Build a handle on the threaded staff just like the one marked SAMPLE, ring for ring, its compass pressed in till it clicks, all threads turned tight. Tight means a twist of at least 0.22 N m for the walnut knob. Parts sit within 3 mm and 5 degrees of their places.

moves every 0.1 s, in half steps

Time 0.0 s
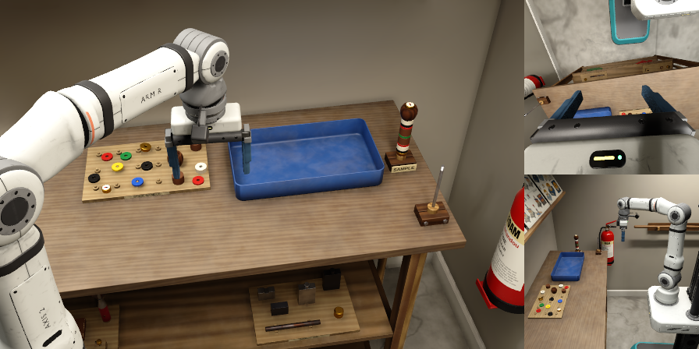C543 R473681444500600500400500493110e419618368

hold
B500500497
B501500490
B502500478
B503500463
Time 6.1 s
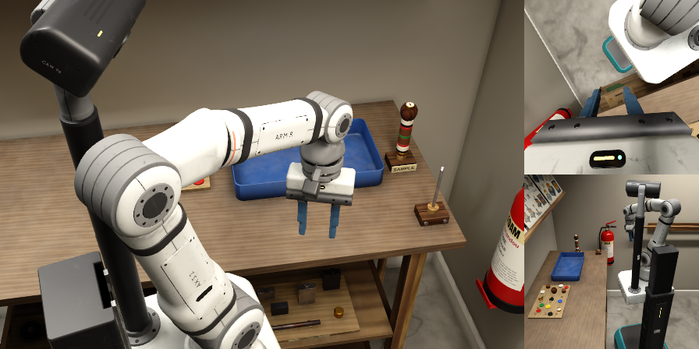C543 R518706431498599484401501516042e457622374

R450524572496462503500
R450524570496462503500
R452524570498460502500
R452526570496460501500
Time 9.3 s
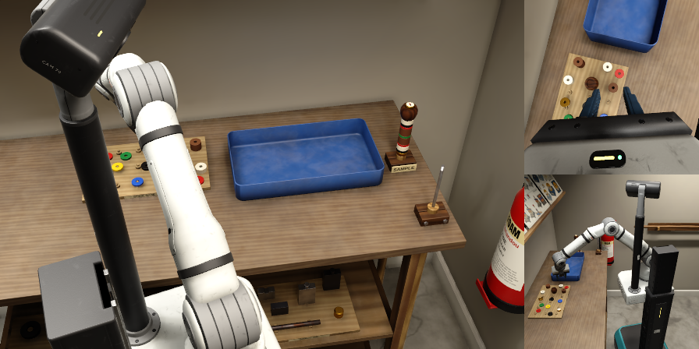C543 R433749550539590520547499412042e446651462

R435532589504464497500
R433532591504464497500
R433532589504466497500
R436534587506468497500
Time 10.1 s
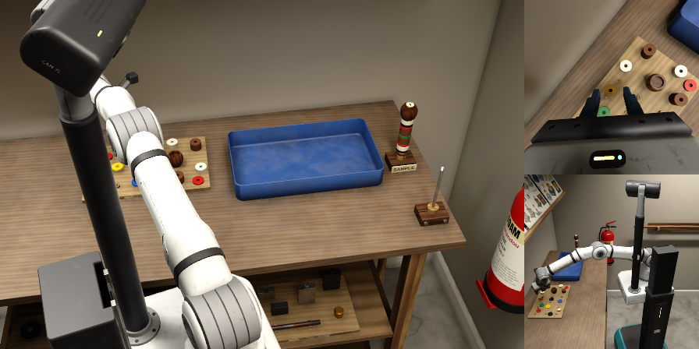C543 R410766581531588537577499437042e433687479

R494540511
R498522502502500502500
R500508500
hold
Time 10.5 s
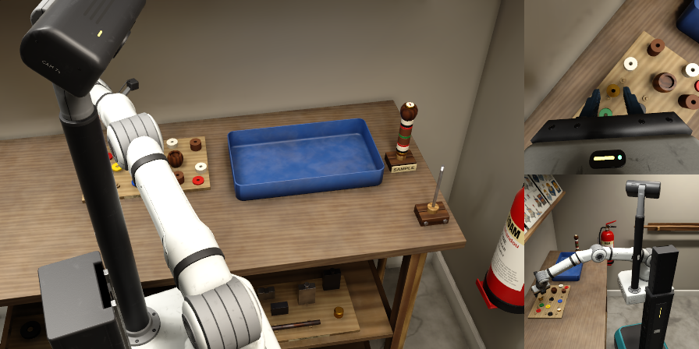C543 R409770582531587538578500437042e432692480

hold
hold
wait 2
R505506503497500509500
R511514506493500517500
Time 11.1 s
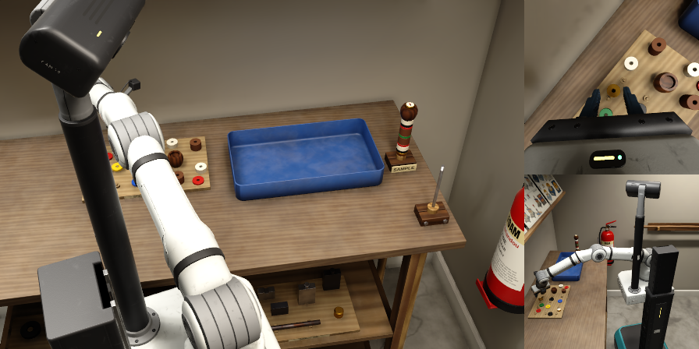C543 R409771582529588537578501437042e433691481

R516522510490500528500
R513528508489500532500
R507532505489500524500
R500534502494500513500
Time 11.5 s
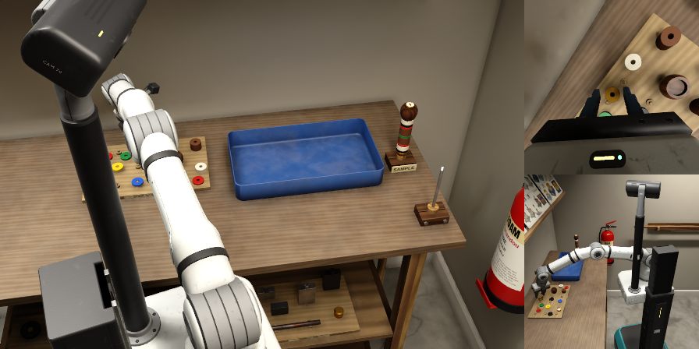C543 R412776583512595530576511436042e439692484

R496534499
R495526497500500502500
R496516499
hold
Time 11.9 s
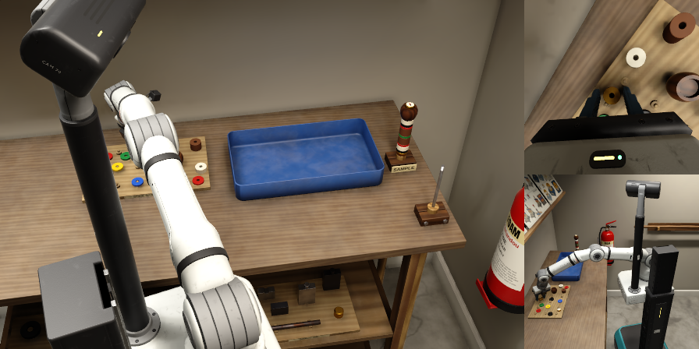C543 R411782583509595530576512436042e439695485

hold
R502498500500500500460
R502498500500500500460
R500500500500500500461
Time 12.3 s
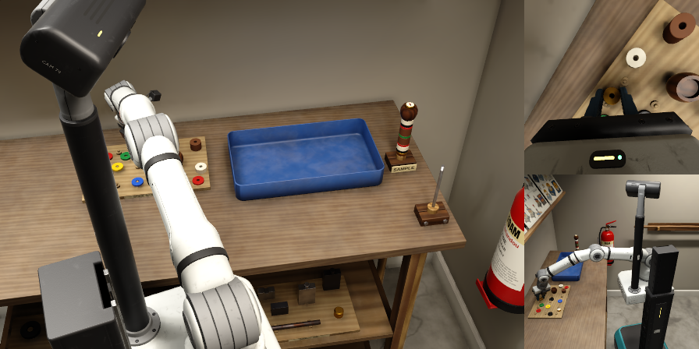C543 R411782583509595529576512436031e439695485

hold
hold
hold
R500486500
R500468500
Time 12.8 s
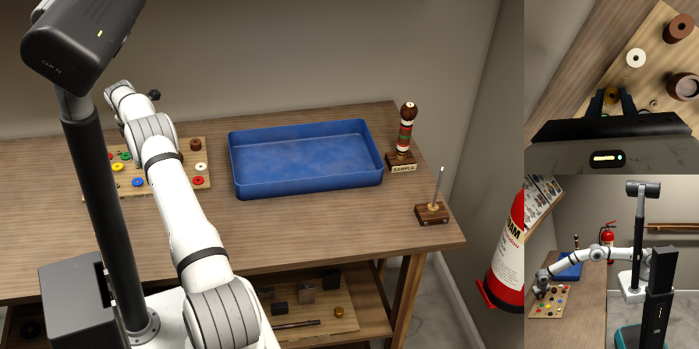C543 R411780583509595529576512436030e439695485

R502442498500502500500
R506424497500504500500
R515412494500508498500
R531412489500510498500
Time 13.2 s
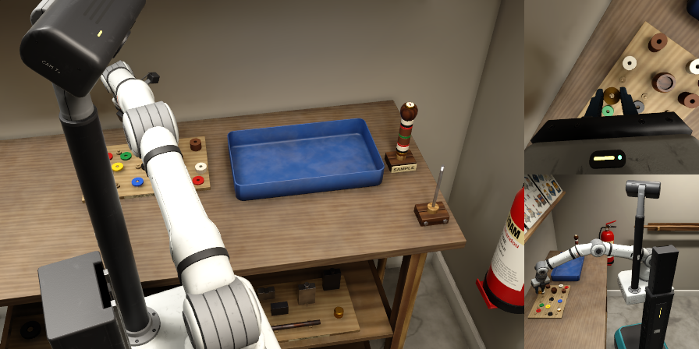C543 R412767583511595529574512434030e440686482

R552420482502512498500
R571434475502514498500
R588454468499516496500
R600472465499516496500
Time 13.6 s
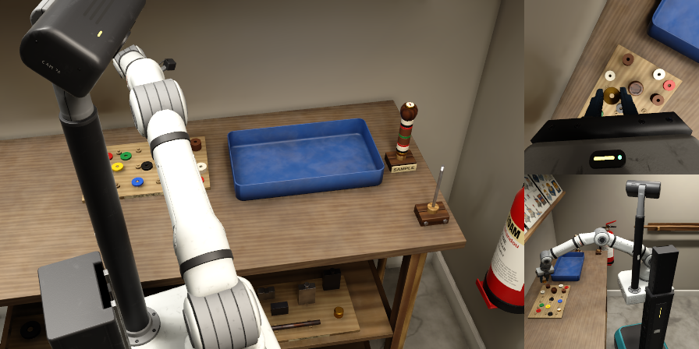C543 R428753577516595528567511426030e447670477

R605484462499516496500
R605486462501518496500
R605488462499520494500
R605488462499520494500
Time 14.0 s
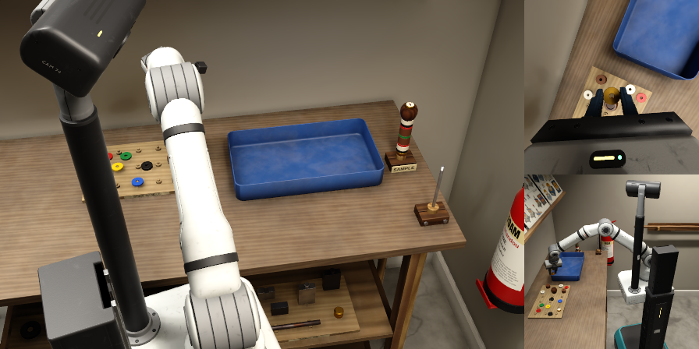C543 R450750569522594526557510418030e457657472

R605488462499520494500
R605486462499522494500
R606488464499522494500
R606488464499522494500
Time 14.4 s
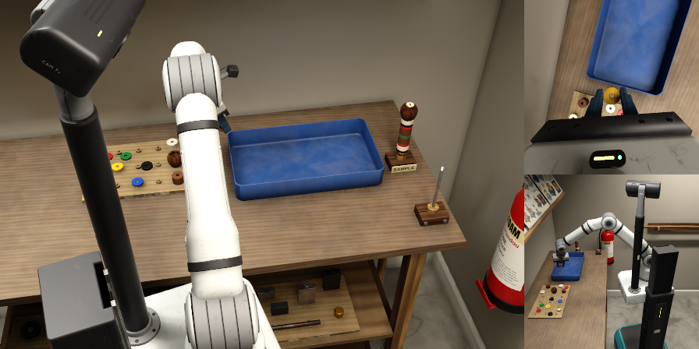C543 R472748561529593522544508410030e465649467

R605488462499522496500
R605486460499522494500
R605488462499522494500
R605488462499522494500
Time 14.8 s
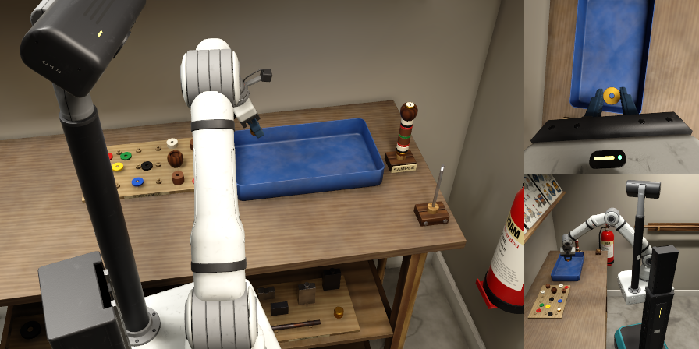C543 R494745553536592517529506405030e474645463

R605486462499522494500
R605488462497522494500
R605488462497522494500
R605488462497522494500
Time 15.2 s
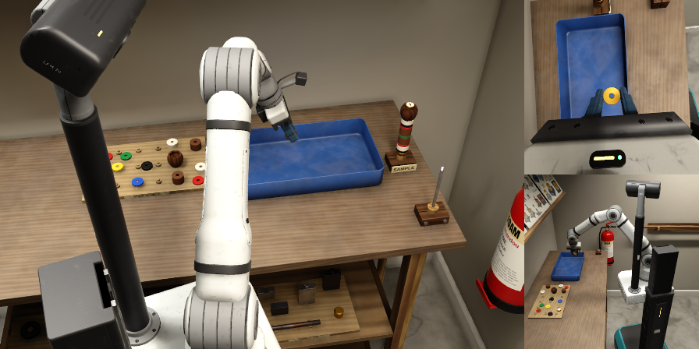C543 R514743546540591511516504401030e483642460

R605486462499522496500
R603486462499522496500
R603488462497520494500
R603488462497518494500
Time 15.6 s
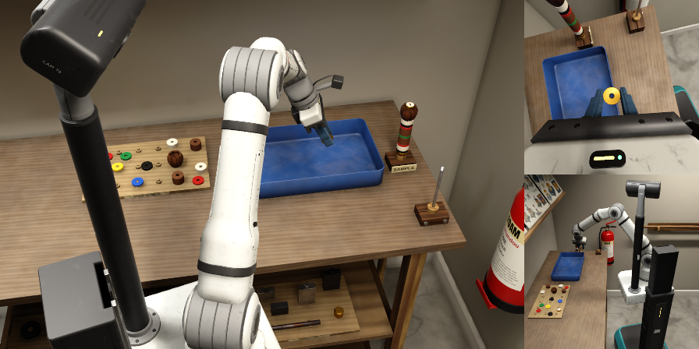C543 R538741537544590502499503400030e491641457

R606488464497518496500
R605486462497518496500
R605488462497518496500
R605488462497516496500
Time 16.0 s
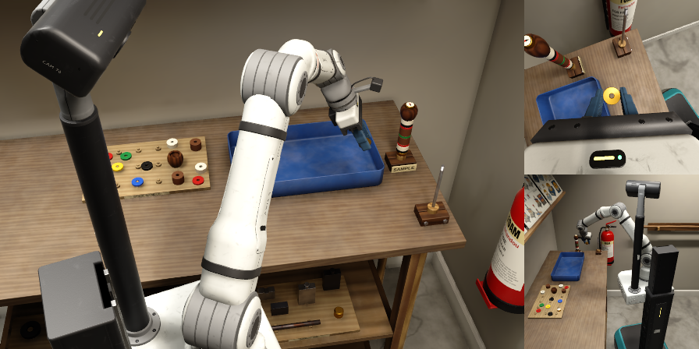C543 R560738529546589495487501401030e501642456

R605488462497516496500
R603486462497514496500
R594488465499512496500
R582490469500508498500
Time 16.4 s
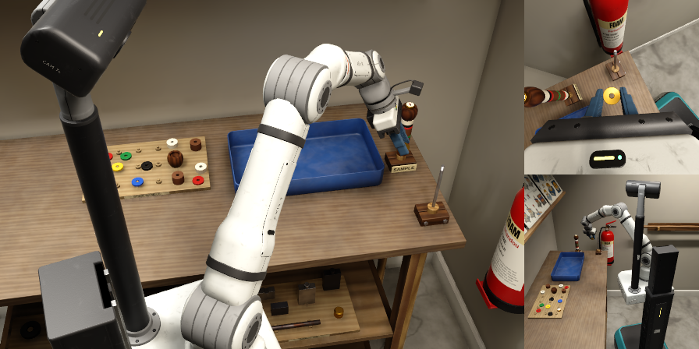C543 R579736522547588490478500402030e510645454

R561492478500504498500
R540494486
R519496493
hold
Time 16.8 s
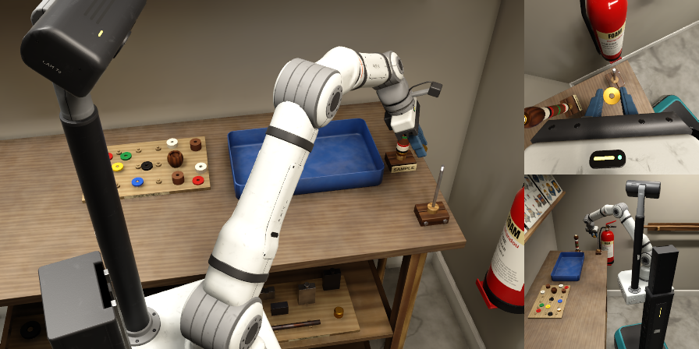C543 R588735519547587489476500403030e514646453

hold
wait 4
R513502494
R530506487
R548510481
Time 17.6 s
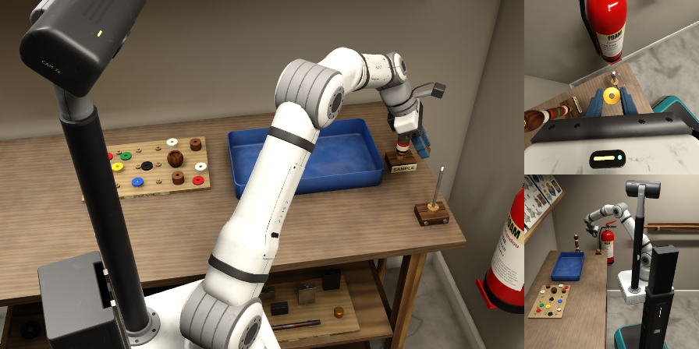C543 R591736517547587489476500403030e516647453

R555512477
R550516480
R536520486
R519524491
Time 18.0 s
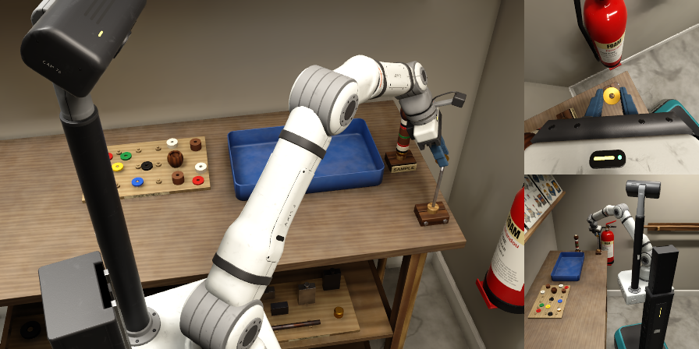C543 R601739514547588489476500403030e521649453

R506524497502500498500
R500536500
R500550500
R500568500
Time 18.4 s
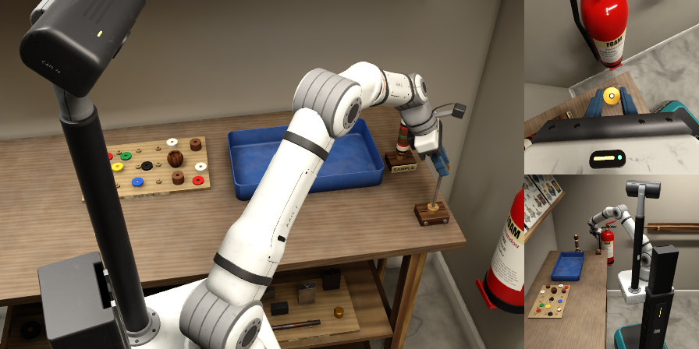C543 R602747513548587489476501403030e523652454

R500578500
R500584500
R500582500
R500576500
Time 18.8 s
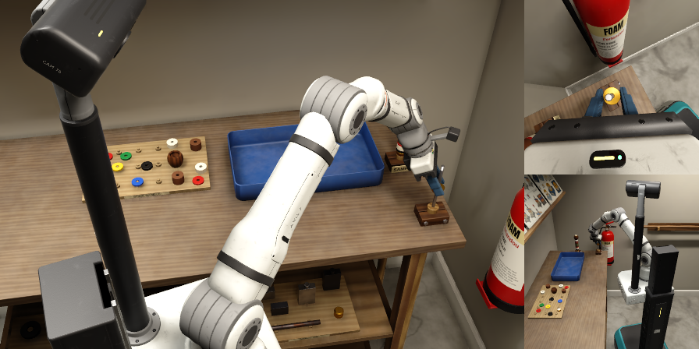C543 R602764513548587489476501403030e527659459

R500566500
R500548500
R500532500
R500514500
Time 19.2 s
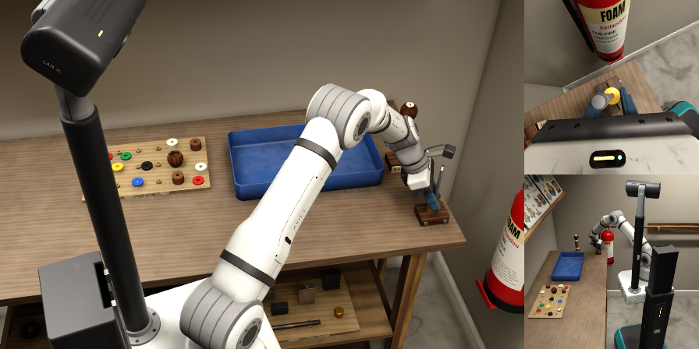C543 R602774513548587489476501403030e529665462

hold
R500500500
hold
R500500500500500500512
hold
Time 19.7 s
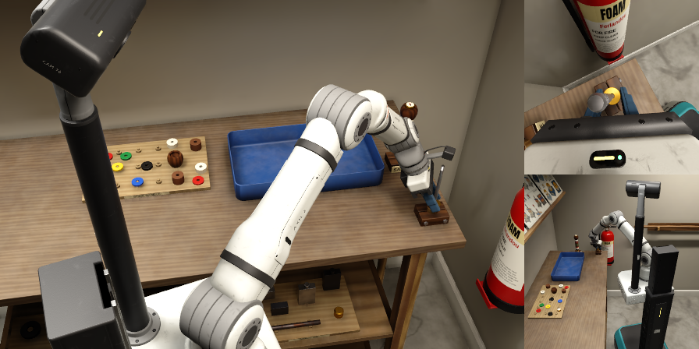C543 R602775513548587489476501403036e529665462

hold
hold
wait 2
R490490503
R477476506
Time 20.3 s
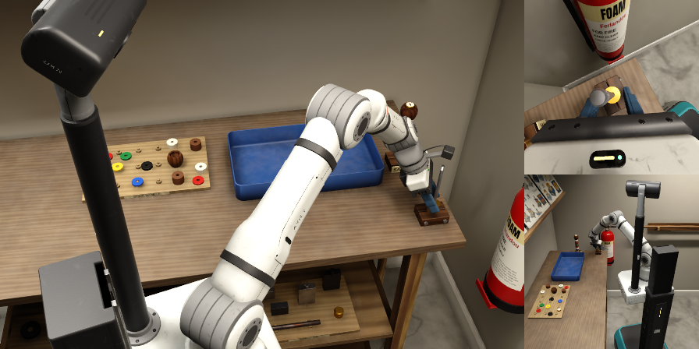C543 R601774514548587489476501403042e529665462

R457456511500498500500
R443442513
R428434517500494500500
R414438519500488500500
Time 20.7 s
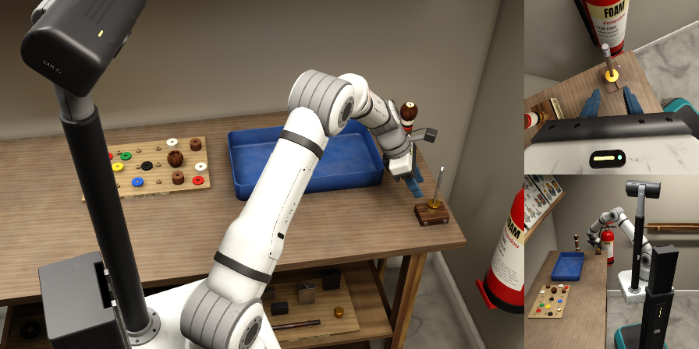C543 R590764516548587491478501402042e521656460

R400456519498486500500
R392480521498486500500
R390496521500484502500
R388502519500484502500
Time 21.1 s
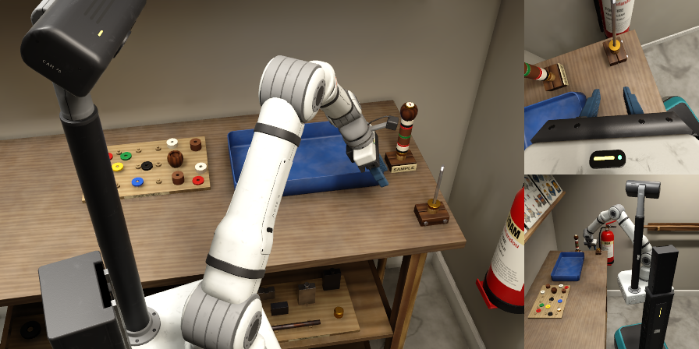C543 R566758521549587496491501400042e508647459

R387502517500484500500
R388504521500482500500
R388504521500480502500
R388504519498480502500
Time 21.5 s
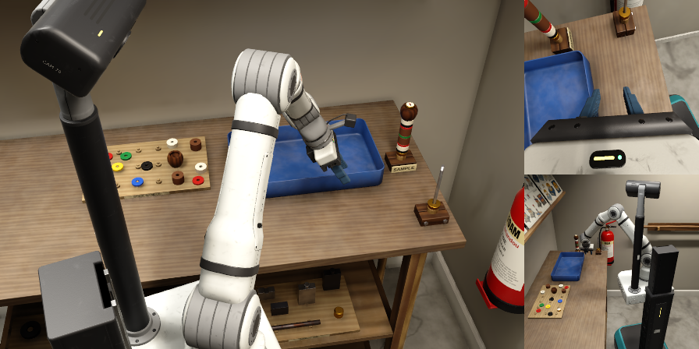C543 R542759525549587503504501400042e496643459

R386504519498480500500
R386504519500480500500
R388502519500478502500
R388502519500478502500
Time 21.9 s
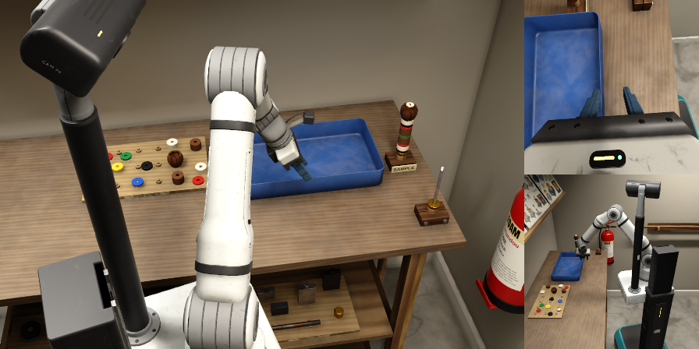C543 R519760529548587510519500402042e485641459

R388504519500478500500
R386504519500478500500
R386504519500478500500
R388504519500478502500
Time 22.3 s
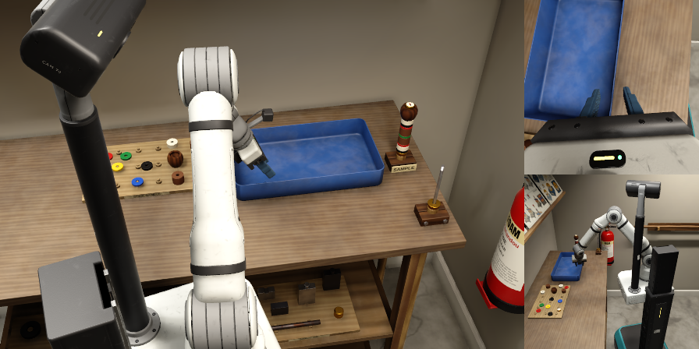C543 R495760533546587517534500406042e474641459

R388504519500478502500
R388502519500478502500
R386504519498478500500
R386504519498478500500
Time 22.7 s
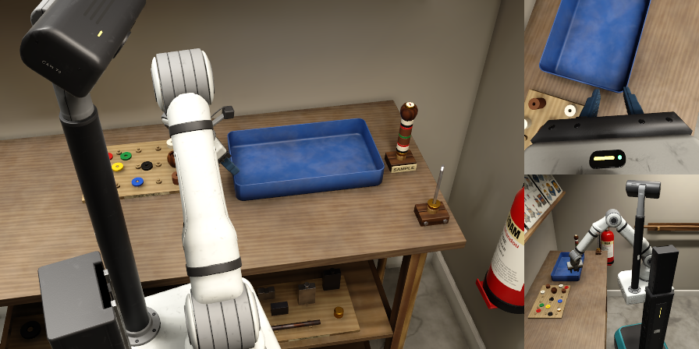C543 R471761537543587524549500413042e463643460

R386504519500478500500
R388502519500478502500
R388502519500478502500
R386502519500478500500
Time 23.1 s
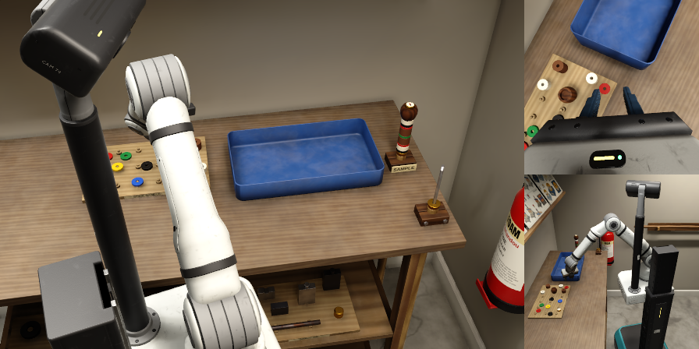C543 R448762541538587530562500421042e452646460

R385504518500478500500
R386504519500480500500
R388504519500480502500
R386504519500480502500
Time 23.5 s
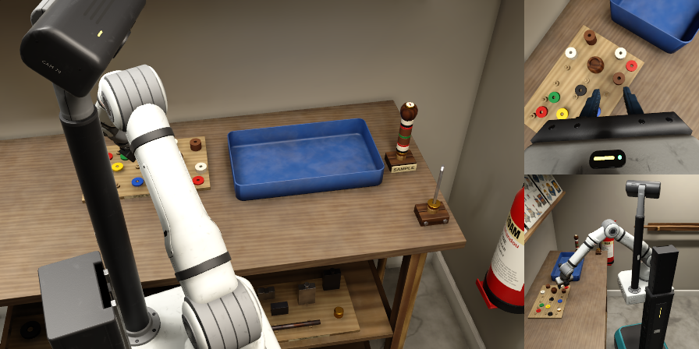C543 R427763545534587534571500430042e441652461

R387502517500482500500
R387502517500484500500
R388502519500484502500
R388504519500484502500
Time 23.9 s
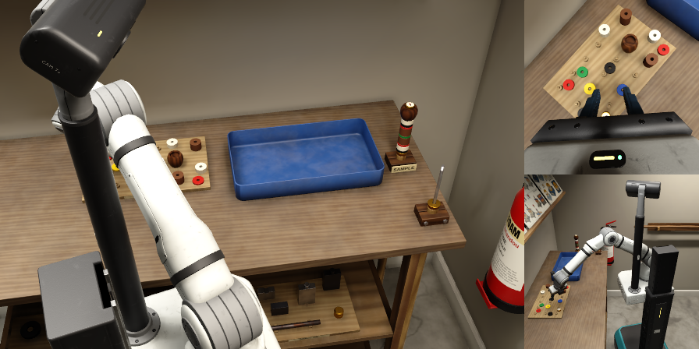C543 R400763549529588539580500440042e430661462

R391510517500484500500
R397520516500486500500
R425540511500490502500
R455556509502494502500
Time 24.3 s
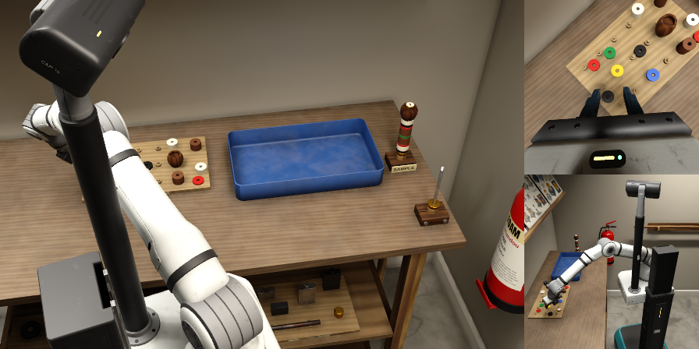C543 R382769552526588541585499447042e420673464

R481556505
R492542501
R500522500
hold
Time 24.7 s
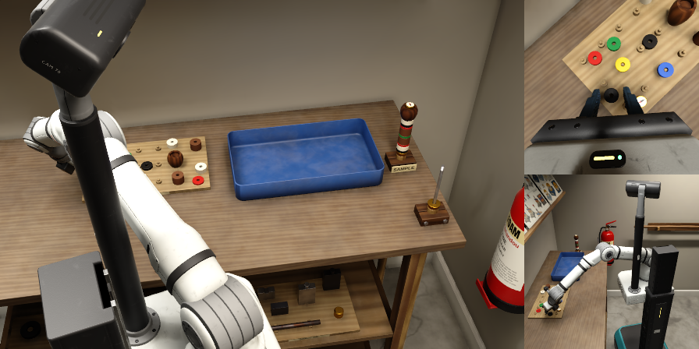C543 R380777553525587542585500448042e417680466

hold
hold
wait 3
R498510500
R496522503
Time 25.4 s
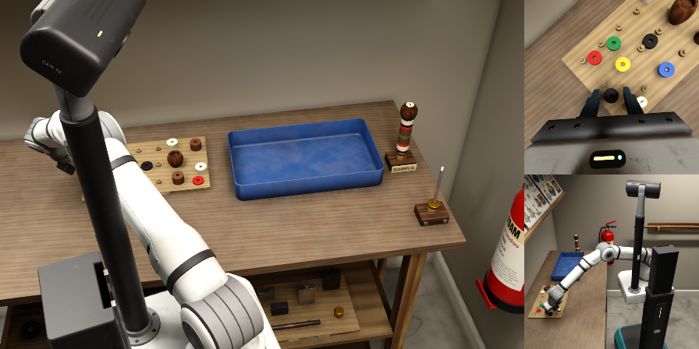C543 R380778553525587542585500448042e417680466

R496530503498498500500
R498526502
R500516500500500500500
hold
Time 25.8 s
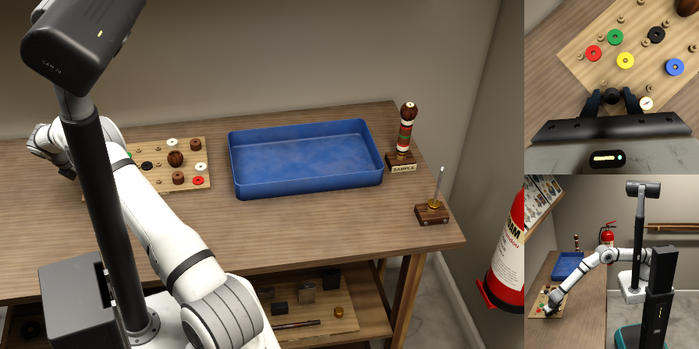C543 R380783553525588541586500448042e416684467

hold
R502498500500500500460
R502498500500500500460
R500500500500500500460
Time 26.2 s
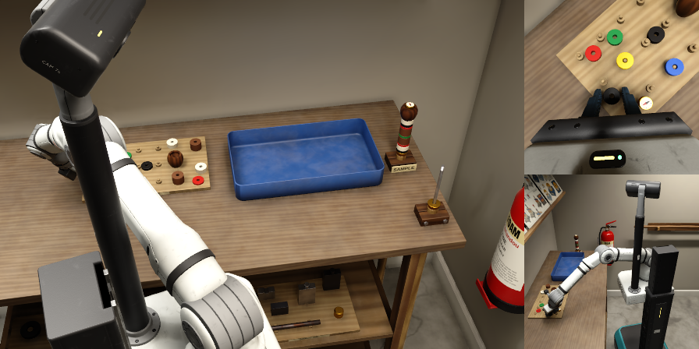C543 R380782553525588541586500448037e416684467

R500500500500500500463
R500500500
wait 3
R500486500
R500468500
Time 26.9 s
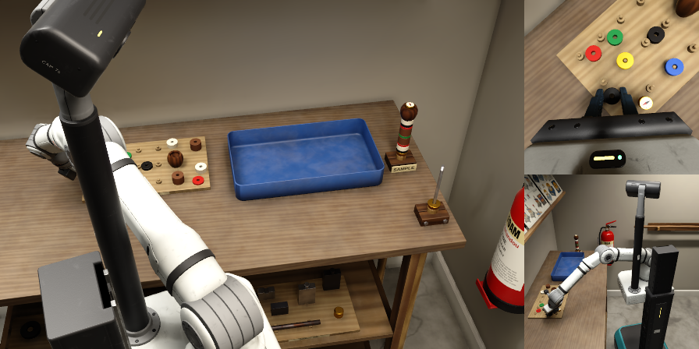C543 R380782553525587541586500448030e416683467

R502442500500502500500
R506426497500504500500
R517412495500508500500
R533412493500510500500
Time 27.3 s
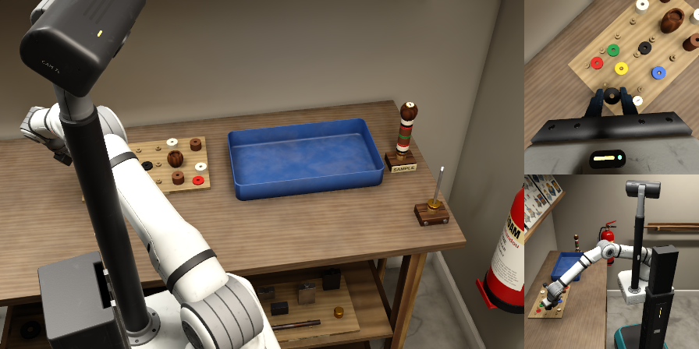C543 R381767553526587541584500446030e419675464

R557422491500512500500
R579438488498512500500
R597458485498514500500
R606474482500516498500
